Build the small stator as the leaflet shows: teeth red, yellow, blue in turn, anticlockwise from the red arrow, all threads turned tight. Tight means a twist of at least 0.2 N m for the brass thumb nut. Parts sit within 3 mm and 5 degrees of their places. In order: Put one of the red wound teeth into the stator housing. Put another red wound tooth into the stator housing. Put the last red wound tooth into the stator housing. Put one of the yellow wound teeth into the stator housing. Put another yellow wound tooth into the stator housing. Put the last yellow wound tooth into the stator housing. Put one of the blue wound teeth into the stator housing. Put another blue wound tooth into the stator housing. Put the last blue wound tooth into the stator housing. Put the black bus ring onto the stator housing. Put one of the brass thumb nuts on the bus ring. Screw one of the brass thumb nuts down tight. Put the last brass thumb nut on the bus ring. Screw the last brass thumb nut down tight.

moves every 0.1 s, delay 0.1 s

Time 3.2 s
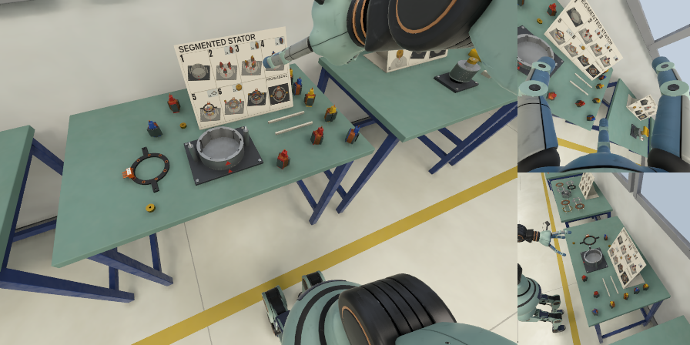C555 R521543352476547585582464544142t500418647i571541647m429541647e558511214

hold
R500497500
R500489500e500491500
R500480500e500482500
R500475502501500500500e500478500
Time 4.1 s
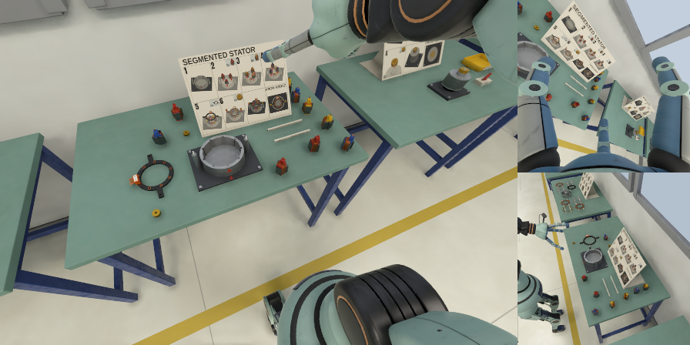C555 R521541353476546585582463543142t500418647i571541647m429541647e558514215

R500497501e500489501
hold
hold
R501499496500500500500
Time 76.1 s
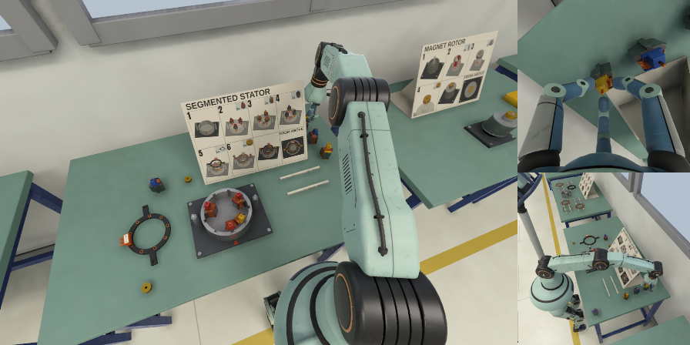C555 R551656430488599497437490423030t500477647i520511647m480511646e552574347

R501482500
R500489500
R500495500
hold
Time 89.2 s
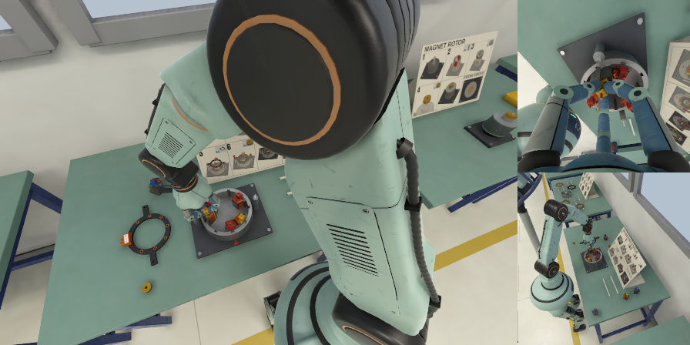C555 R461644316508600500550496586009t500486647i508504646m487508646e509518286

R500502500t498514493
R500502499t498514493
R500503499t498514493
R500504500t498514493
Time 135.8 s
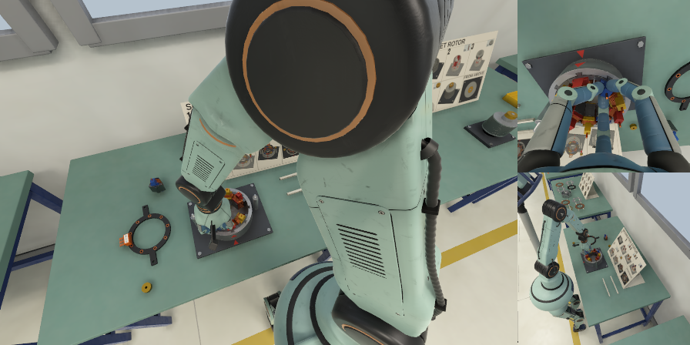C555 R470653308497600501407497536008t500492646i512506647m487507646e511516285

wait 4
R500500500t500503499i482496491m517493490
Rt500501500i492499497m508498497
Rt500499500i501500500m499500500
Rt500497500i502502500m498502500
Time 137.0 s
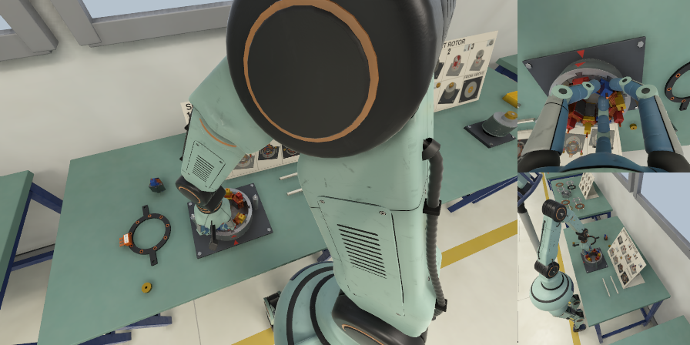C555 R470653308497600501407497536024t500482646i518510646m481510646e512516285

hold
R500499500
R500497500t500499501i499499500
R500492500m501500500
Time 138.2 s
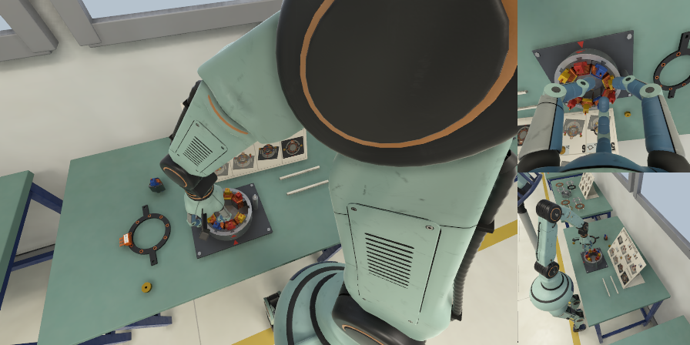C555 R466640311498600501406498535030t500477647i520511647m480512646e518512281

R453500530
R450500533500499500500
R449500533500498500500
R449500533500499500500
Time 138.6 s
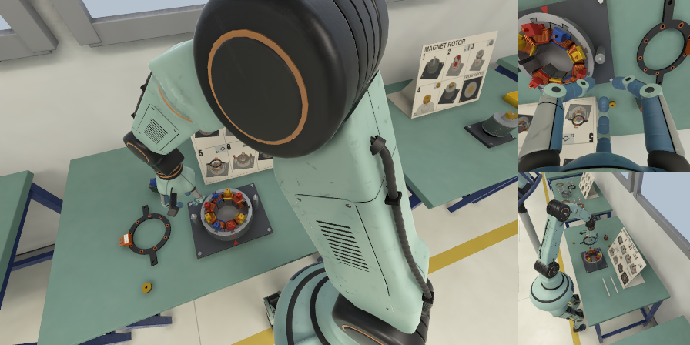C555 R446640324499600500406499534030t500477647i520511647m480512646e506520288

R448500534500499500500
R448503534
R450507533501499500500
R454514530
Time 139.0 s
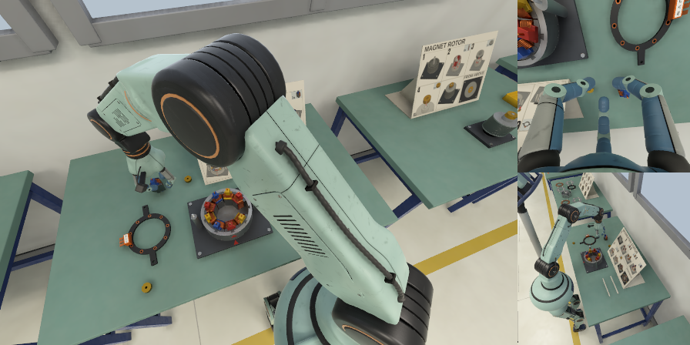C555 R423641339500600499406500533030t500477647i520511647m480512646e491535297

R462520525
R475518517
R486511510
R494505504
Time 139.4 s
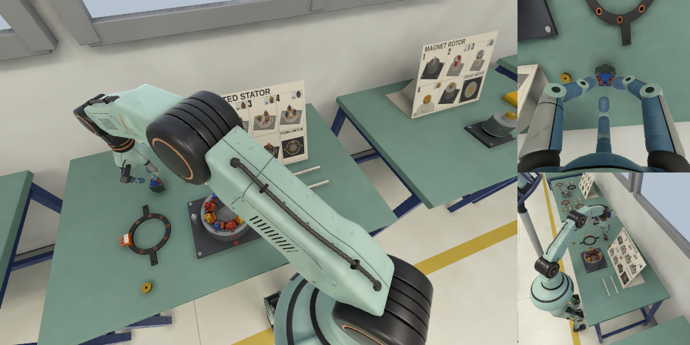C555 R409648348501600500405501532030t500477647i520511647m480512646e479556304

hold
R500500500
R500499500500499500500
hold
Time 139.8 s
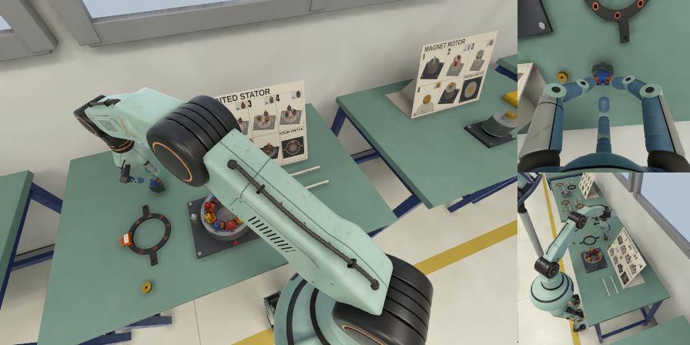C555 R408649349500600500405500532030t500477647i520511647m480512646e478558304

hold
hold
R500503501
R501506501
R501510501
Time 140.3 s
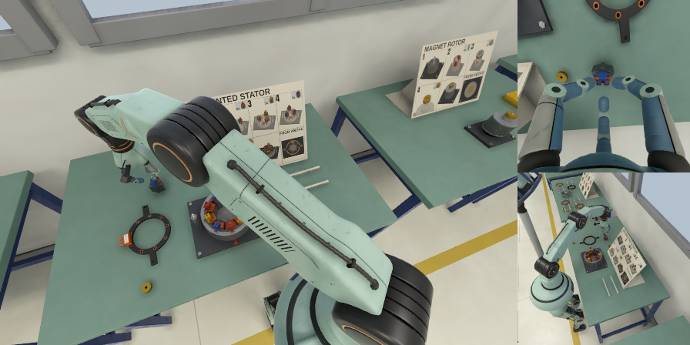C555 R408650349500600500405500531030t500477647i520511647m480512646e477558305

R500512502
R500514501
R500513501
R500510500
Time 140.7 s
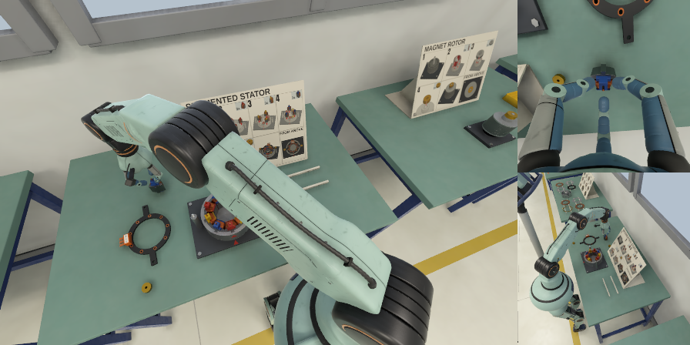C555 R408655350500600500405500531030t500477647i520511647m480512646e477561305

R500506500
hold
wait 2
Rt500506500i496498500m504497500
hold
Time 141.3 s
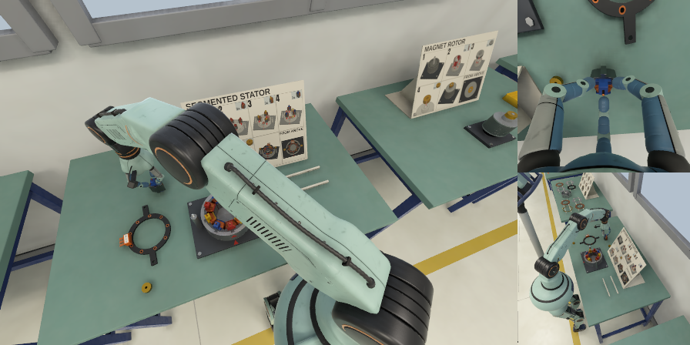C555 R408657350500600500405500531030t500477647i520511647m480512646e476562306

Rt500506500i496498500
Rt500506500i496498500m504498500
Rt500506500i496498500m504498500
Rt500501499i496497500m504498500
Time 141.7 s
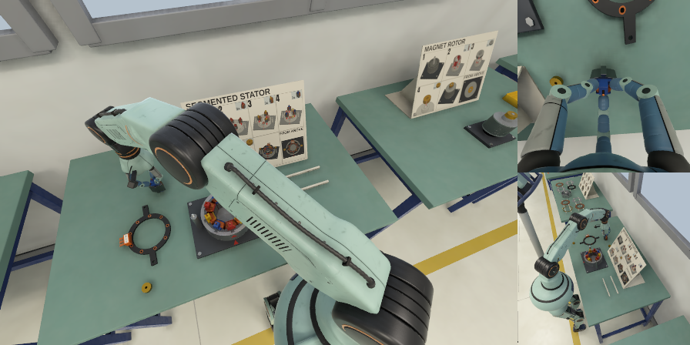C555 R408657350500600500405500531020t500483647i516509647m484509647e476562306

Rt500499499i499500500m504498500
Rm504498500
Rm504497500
Rt500502499i498498499m501499499
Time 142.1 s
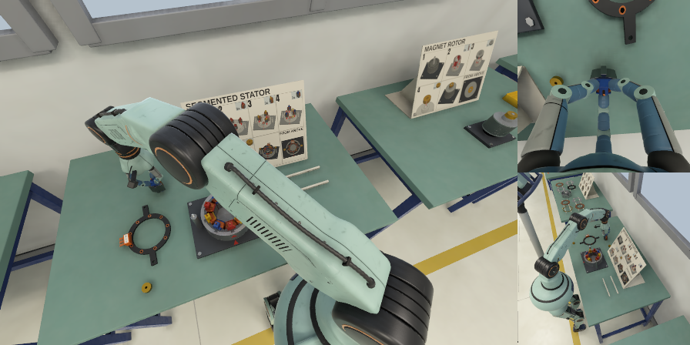C555 R408657350500600500405500531015t500484647i514509647m488507647e476562306

Rt500506498i493495497m505497497
Rt500507497i491494496m506497496
R502497499500499500500t500507497i492495496m507496496
R507493498500497500500t500508496i491494495m508495495
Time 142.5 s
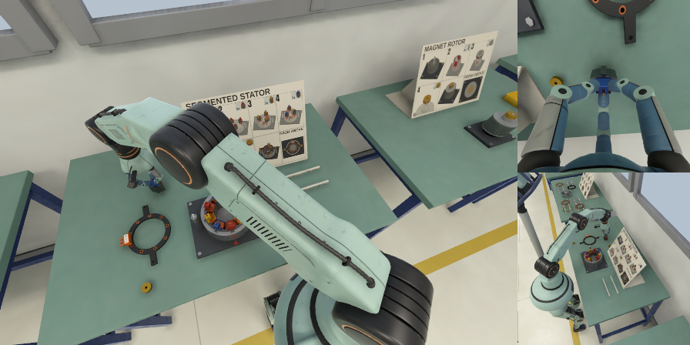C555 R408657350500600500405500531012t500485646i512508646m490506646e476562306

R518480496500491500500t500509496i490493494m510494494
R535463492500482500500t500510495i488491493m510495494
R550450487500474500500t500511495i487490492m510494494
R560446483499469500500t500512494i486489490m511493493
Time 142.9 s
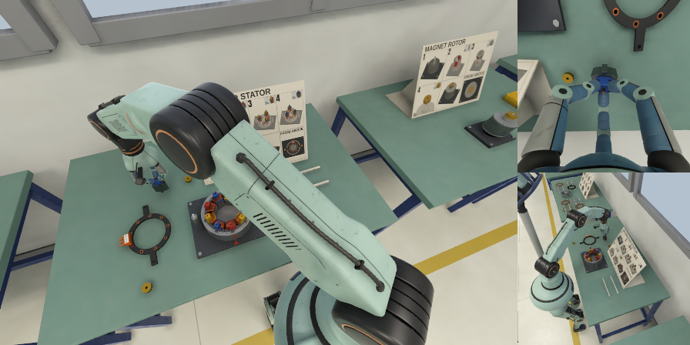C555 R417649348500600500401500517009t500486646i512508646m492504645e483549304

R564451482499466499500
R566460481500464499500i486488490m511494493
R564475480500465499500i487488491
R564488480499465498500
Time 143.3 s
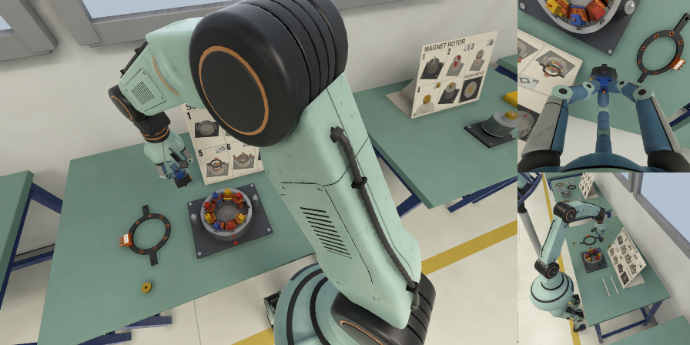C555 R443629340498600500405498467008t500486646i511508646m492504645e505523294

R563497480499465498500
R562499479499465499500
R559500479500467499500
R551500482500471499500
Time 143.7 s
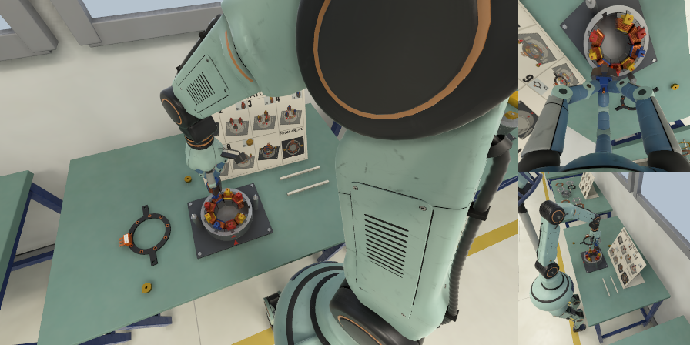C555 R471626331498600499435498424008t500486646i511508646m492504645e524511284

R538505486500478499500i487487491m510494494
R522512492499488499500
R509520497499495499500
R502526500500498499500
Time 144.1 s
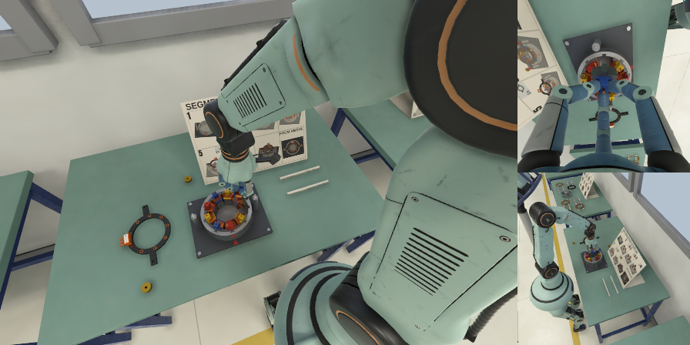C555 R487629325498600499463498407008t500486646i511508646m493504645e532508278

R500524500i488486490
R499514500
R500506500
Rt500513493m509495494
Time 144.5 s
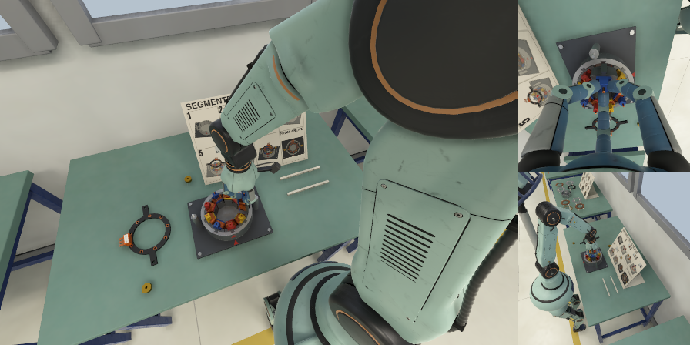C555 R488638325499600499464499407008t500486646i512507646m493504645e528510283

hold
hold
hold
hold
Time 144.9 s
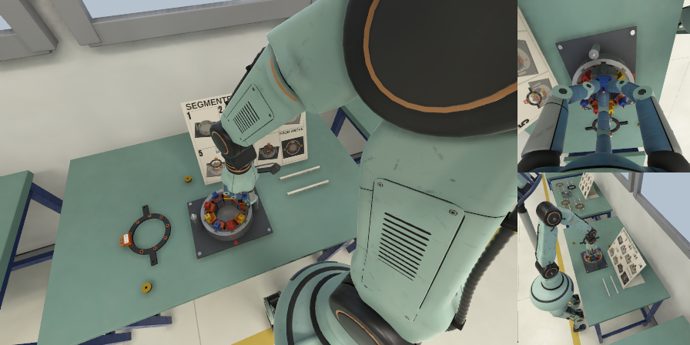C555 R488639325499600499464499407008t500486646i512507646m493504645e528510283

Ri487485490m508495495
hold
hold
R499500500501500500500
R498501500
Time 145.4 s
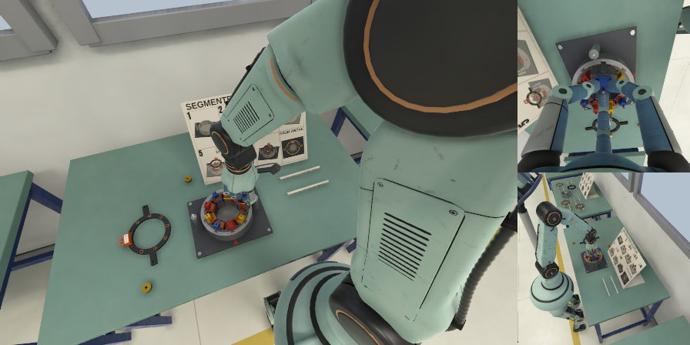C555 R488639325499600499464499407008t500486646i512507646m493504645e528510283

R498503499502500500500m507496496
R499504499
R500505499
R500505500
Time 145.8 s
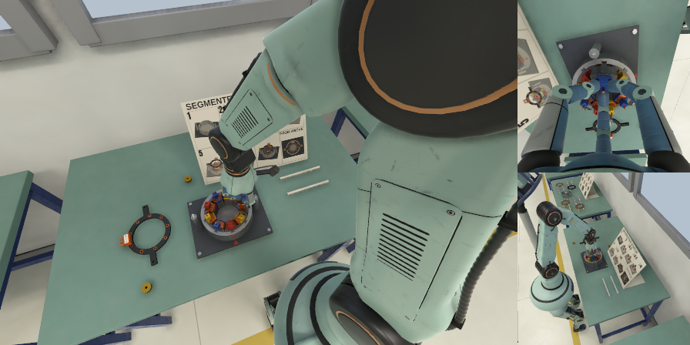C555 R488640325499600501464501407008t500486646i512507646m493504645e527510283

R500504500
R500502500
hold
hold
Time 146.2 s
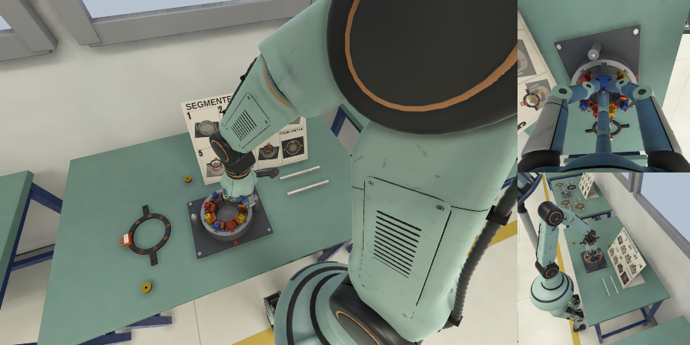C555 R488642325499600501464501407008t500486646i512507646m493504645e526511285

hold
Ri487485489m506496496
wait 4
R500500500500500501500m505496497
hold
R500501500
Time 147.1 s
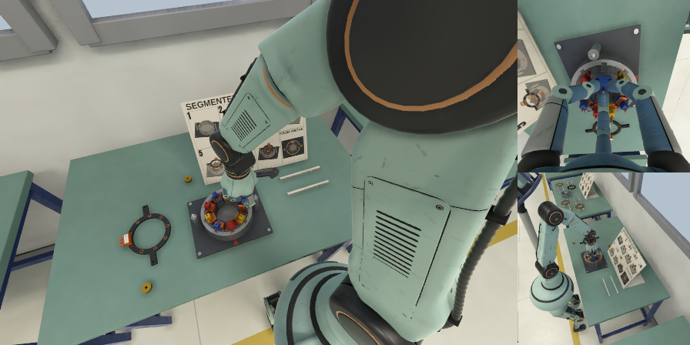C555 R488642325499600501464501407008t500486646i512507646m492504645e526511285

R500502500
R500502500
R500503500
R500504500
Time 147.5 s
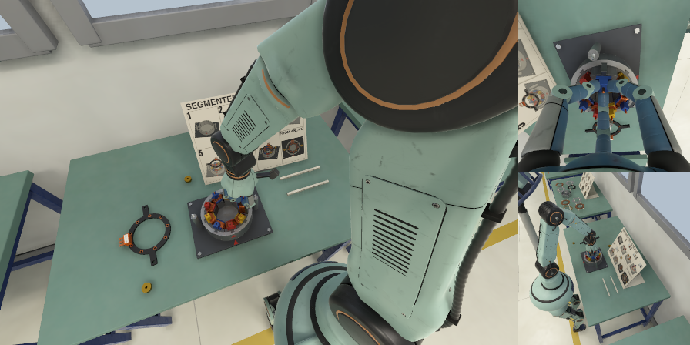C555 R487643325498600501464501407008t500485646i512507646m492504645e525511285

R500504500
R500504500
R500505500
R500505500
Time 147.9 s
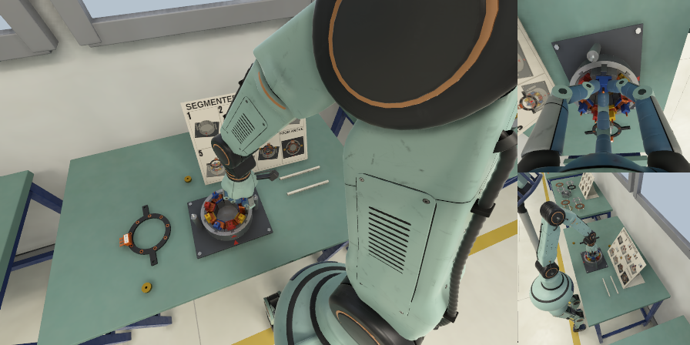C555 R487645325499600501464500407008t500485646i512507646m492504645e524512287

R501504500
R501504500
R500505500
R500505500t501514493m504497498
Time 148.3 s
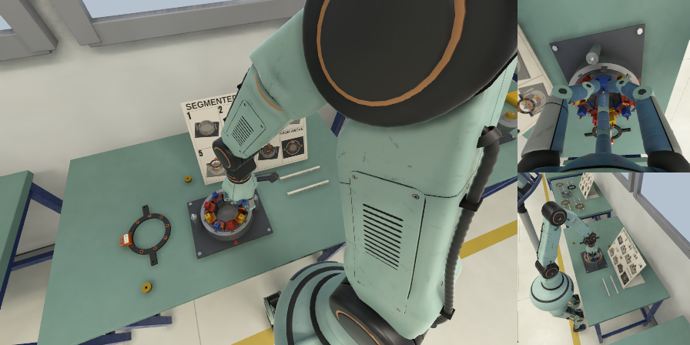C555 R488648325499600501464500407008t500485646i512507646m492504645e523513288

R500504500
R500504500
R500505500
R500505500
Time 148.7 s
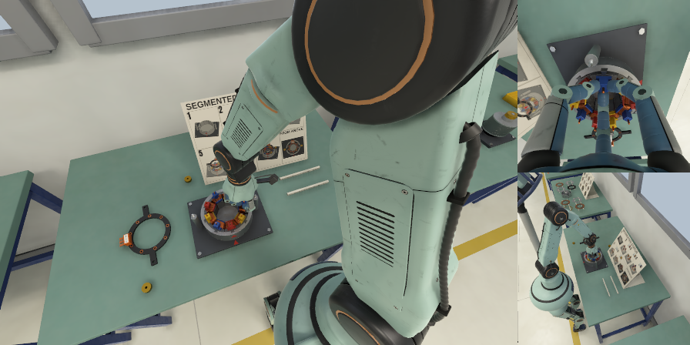C555 R487650325499600501464500407009t500486646i512507646m492504645e521514290

R500505500
R500504500
R500503500
R500499500
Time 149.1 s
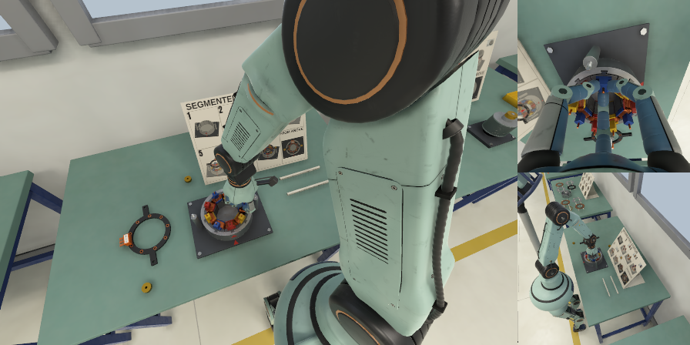C555 R487652325499600501464501407008t500486646i512507646m492504645e520515291

hold
hold
hold
hold
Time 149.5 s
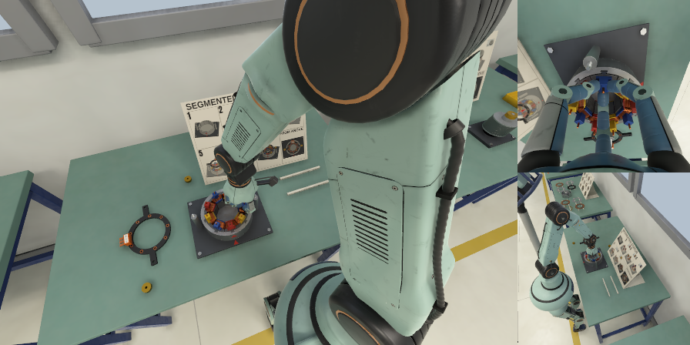C555 R488652325499600501464501407008t500486646i512507646m492504645e520515291

hold
R500500500t500508496i493492495m502498499
Rt500501500i499499500m501500500
Rt500498500i502501500m498501500
Rt500496500i503501500m496502500
Rt500491499i508504499m488507500
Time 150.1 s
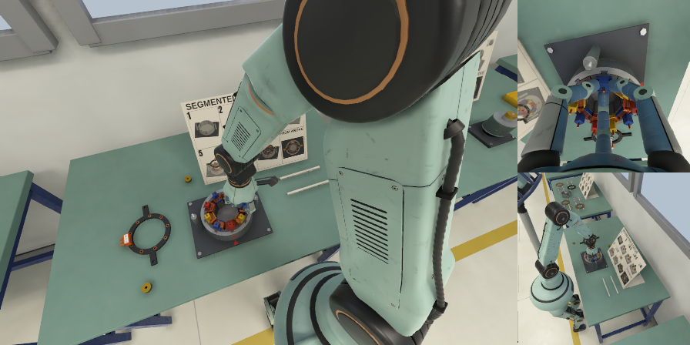C555 R488652325499600501464501407012t500484647i514508646m491504646e520515291

Rt500481500i517510500m481511501
Rt500486500i515509500m484510501
Ri509505501m489507501
hold
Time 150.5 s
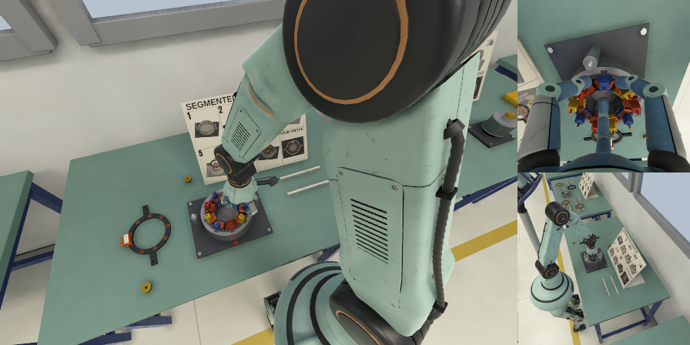C555 R488652325499600501464501407043t500468646i526515646m476513646e520515291

hold
R500497500
R500492500
R500483500
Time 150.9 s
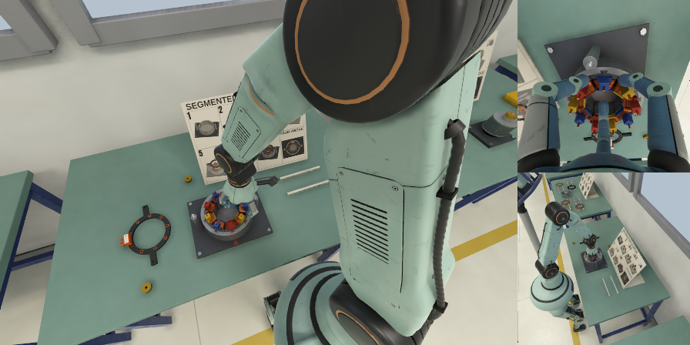C555 R488652325499600501464501407050t500467646i529517647m472516647e521515291

R500473499500501500500
R495472499500505500500
R486483498500513500500
R472493496500525499500
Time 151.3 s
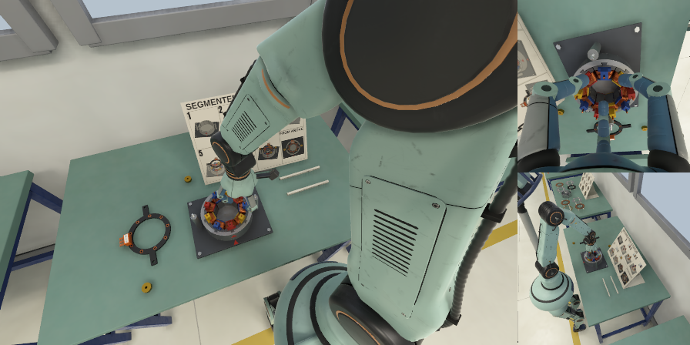C555 R487642325498600502461501408050t500467646i529517647m472516647e526511285

R458498494500538498500
R449499492501546498500
R445500490502550499500
R445500489503551500500
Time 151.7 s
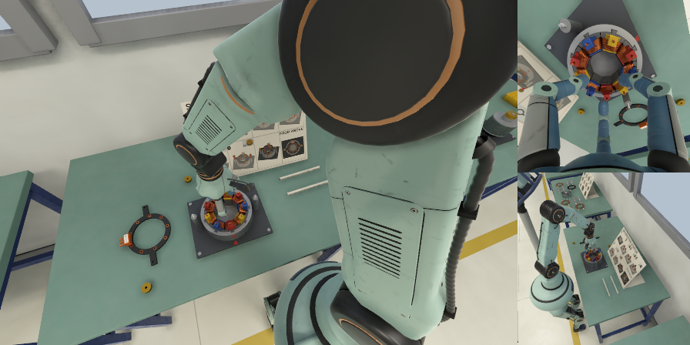C555 R470640322502600503420504440050t500467646i529517647m472516647e517514285

R443500489503553500500
R443501488503553500500
R443501487504552500500
R443504486505552501500
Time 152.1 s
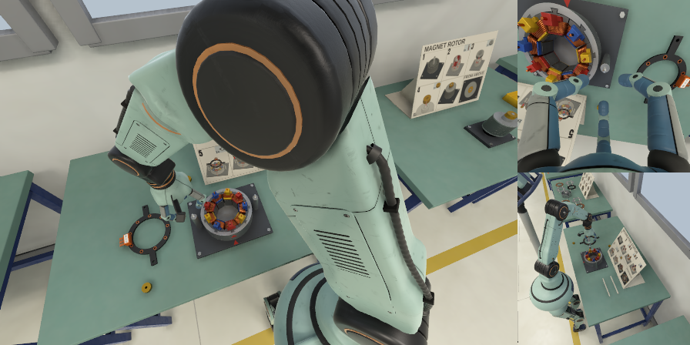C555 R443640316508600504403507523050t500467646i529516647m472516647e497524285

R443512485506552501500
R443523484506552501500
R443532484507551501500
R446537483507549501500
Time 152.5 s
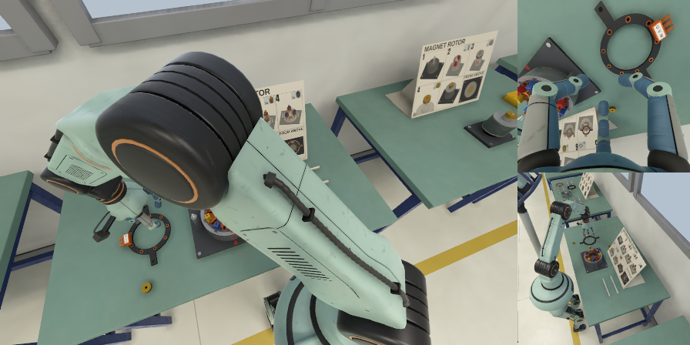C555 R421645311512599506440503580050t500467646i529516647m472516647e483536284

R452536484507544502500
R463529488506534502500
R479517493504520502500
R490509497502510502500
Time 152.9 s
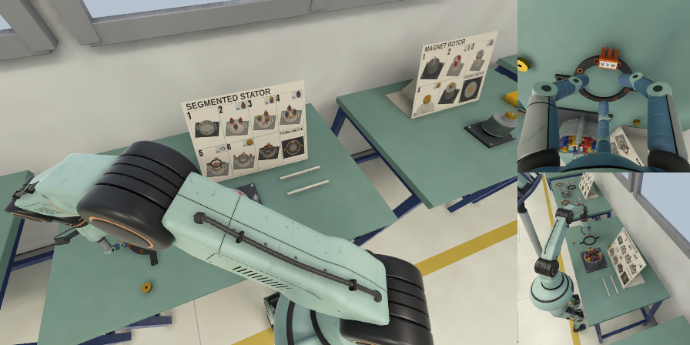C555 R401660304517598507500493600050t500467646i529517647m472516647e466559281

R497503500
hold
R500500501500500500500
hold
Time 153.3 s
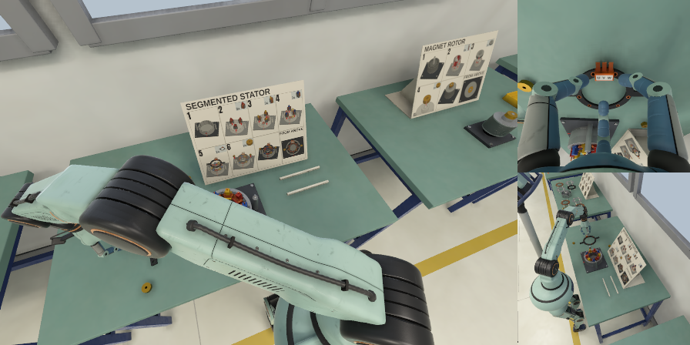C555 R398662303516599507509491599050t500467646i529517647m472516647e464562281

R500500500
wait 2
R500502500
R501505501
R501508501500501500500
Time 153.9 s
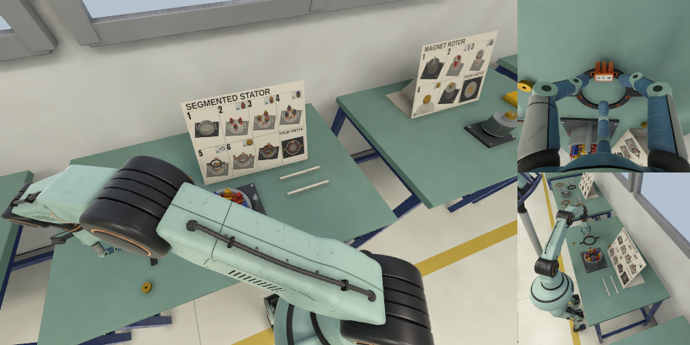C555 R398663303516598507509491599050t500467646i529517647m472516647e464563281

R501510501
R501512501
R500512500
R500508500
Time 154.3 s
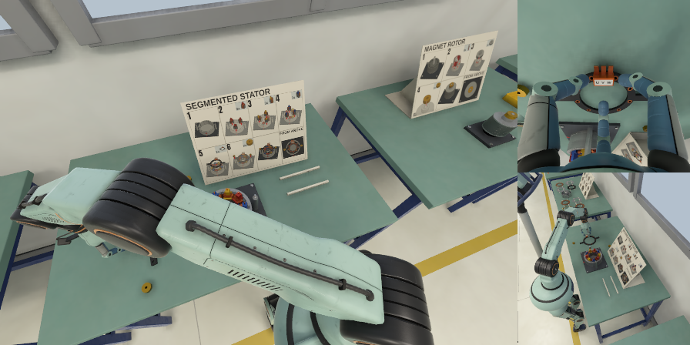C555 R398667304516598507510491599050t500467646i529517647m472516647e463565281

R500504500
R500502500
hold
hold
